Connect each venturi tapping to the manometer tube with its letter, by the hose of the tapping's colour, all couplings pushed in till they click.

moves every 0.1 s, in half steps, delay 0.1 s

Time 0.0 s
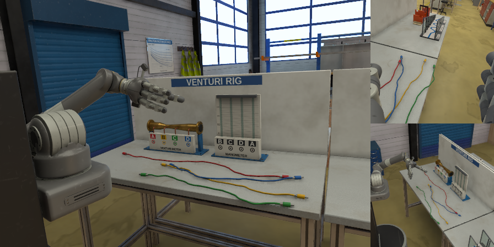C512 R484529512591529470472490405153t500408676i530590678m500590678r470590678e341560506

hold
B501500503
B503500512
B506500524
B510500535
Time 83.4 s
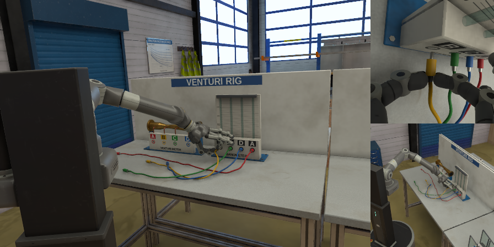C512 R533605596570570511569436466007t500482658i530593677m500512661r470593677e395522566

R504500508
R504500508
R503500507i500501499m500484491r500502499
Rt500512492m500482488
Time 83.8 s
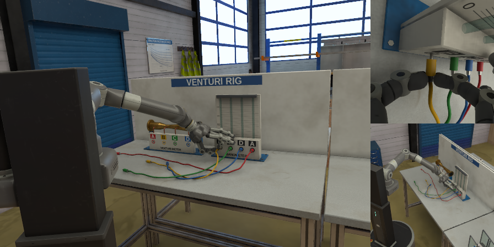C512 R534605597570571510569436467007t500482658i530593677m500512661r470593677e396524566

Rt500514491m500479486
Rt500516490i500501500m500477484
Rt500518488m500473481
R501498506t500519487m500472479
R503498509
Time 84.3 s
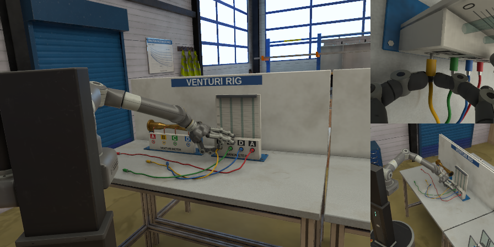C512 R534605597570571510569436467007t500482658i530595676m500512661r470595676e396524566

hold
R505500511
R505500511
R504498512
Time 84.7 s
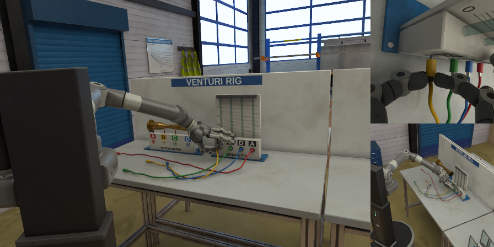C512 R535606598570571510569436467007t500482658i530595676m500512661r470595676e396525566

R504498515
R504500512
R503500509
R503500507
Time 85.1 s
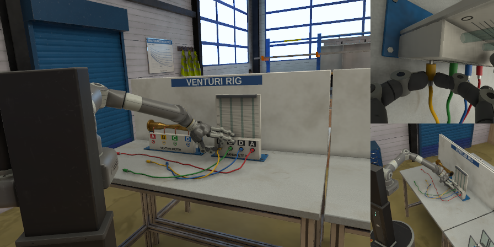C512 R535605600570570510569436467007t500482658i530595676m500512661r470595676e397526566

R503500507
R503500509
R505500511
R505500513
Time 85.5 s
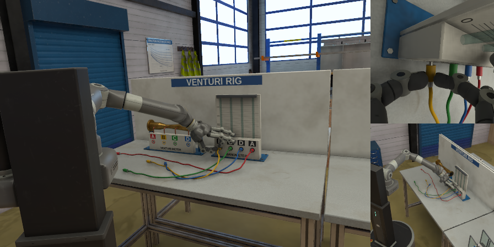C512 R536605600570571510569436467007t500482658i530595676m500512661r470595676e397526566

R505502513
R503500509
hold
hold
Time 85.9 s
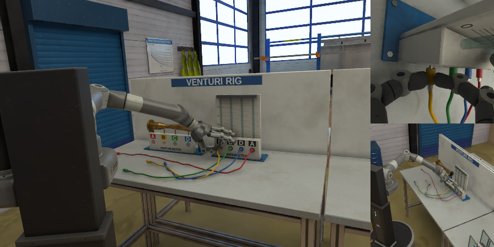C512 R536605601570571510569436467007t500482658i530595676m500512661r470595676e398527567

R503500507
R502500504t500514491m500478486
R501500503t500505497m500492496
Rt500499500m500501500
R499500502t500498500m500502500
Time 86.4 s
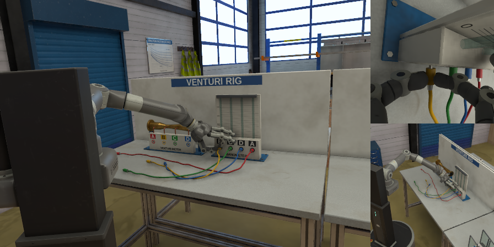C512 R536605601570570510569436467007t500482658i530595676m500512661r470595676e398527567

Rt500496500m500504500
R498500499t500495500m500505500
Rt500494500i500516492m500509500r500514493
Rt500497500m500507499r500517491
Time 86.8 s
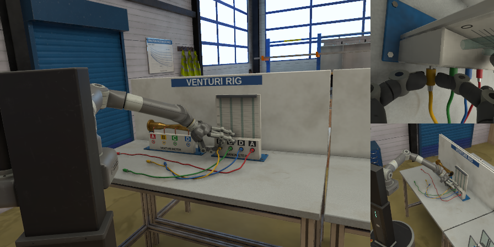C512 R536605601570570510569436466014t500478658i530595676m500516661r470595676e397526567

Ri500521487r500521488
Ri500514490r500518488
Ri500511491r500513490
R499502497504500498500i500509493r500508493
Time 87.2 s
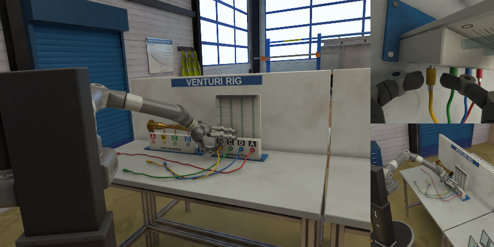C512 R536605601570570510569436467023t500476658i530617663m500522660r470618662e397526567

R501504496507500497500i500506495
R499504494511500495500
R499504494512500493500e498478496
R497506493512498493500r500501499
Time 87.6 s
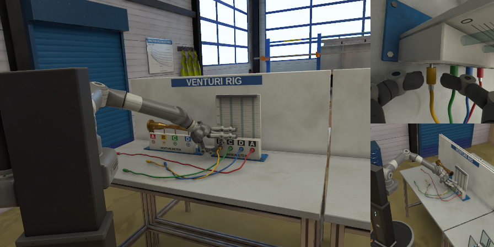C512 R536606600572568515567436463023t500476658i530625657m500522660r470624657e397523566

R498506492511500495500t500505500m500495500
R500504490508502496500
R498502496505500496500t500505500m500495500
Rt500504500m500495500e494510501
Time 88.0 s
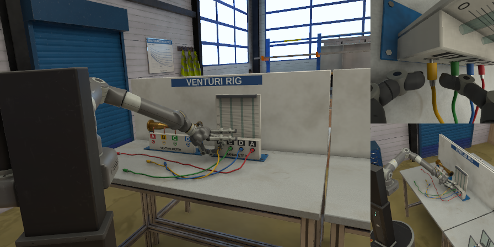C512 R535607599575564519565436458016t500479658i530625657m500518660r470625657e396522566

Rt500503500m500494500
Rt500503500m500499500
Rt500499499m500499499
Rt500506496i500498502m500489493r500497503
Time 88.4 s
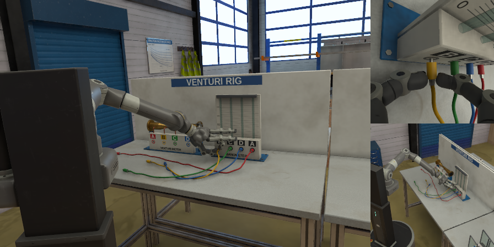C512 R535607599575563520565436458011t500482659i530625657m500516661r470625657e396522566

Rt500512492i500495505m500478486r500493506
Rt500517489i500491508m500472481r500493506
R500500500t500516490i500491507m500475483r500492506
Rt500517489i500492506m500474483r500492506
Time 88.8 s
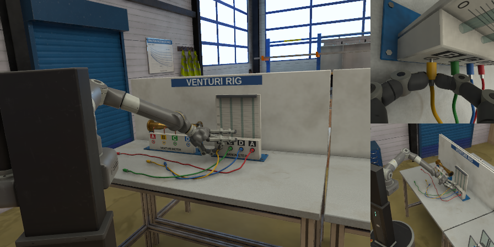C512 R536607599575563520565436458008t500483658i530619662m500513659r470619662e396522566

Rt500514492i500492506m500478487r500492506
Rt500511494i500492505m500483491r500492505
R500500500495500504500t500508496i500492505m500488494r500492505e514478497
R501496503488500507500i500493504r500492505e519472496
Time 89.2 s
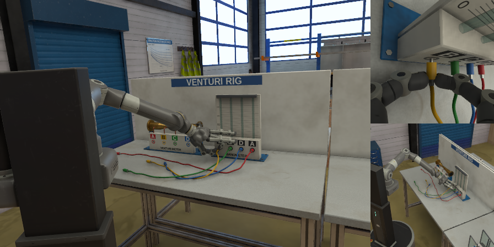C512 R535607599575563519565436458007t500483658i530609670m500513660r470609669e397520565

R502494504487500508500t500508495i500493504m500486493r500492505
R502496504492500504500t500510494i500493504m500483491r500492505e507498500
R503498507t500512493m500481489r500493503
Rt500514492m500478487r500496502e504498501
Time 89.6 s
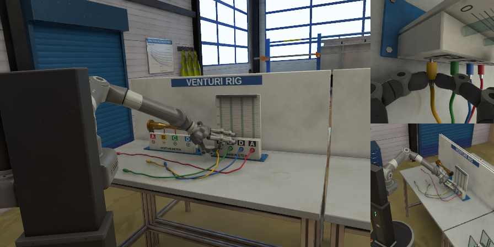C512 R536607599572568514567436463007t500483658i530601674m500513660r470600674e399518565

R503498509t500515490m500476484
R505500511t500517489i500499500m500474482r500497501
R507498512r500497501
R505498513i500499500
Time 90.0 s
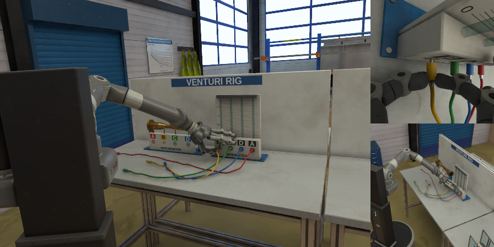C512 R536607599572568514567436463007t500483658i530598675m500513659r470596676e400518565

R507498514i500497501
R508498517
R508498517
R508498520
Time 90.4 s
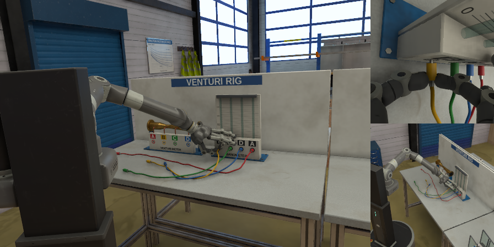C512 R536607599572568514567436463007t500483658i530596676m500513659r470594676e400519565

hold
R509496523
R510496524
R511496527
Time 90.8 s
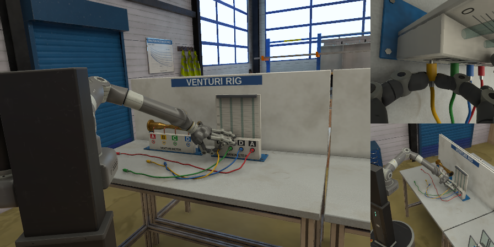C512 R536607599572568514568436463007t500483657i530595676m500513659r470594676e400520566

hold
R513496528
R513496531
hold
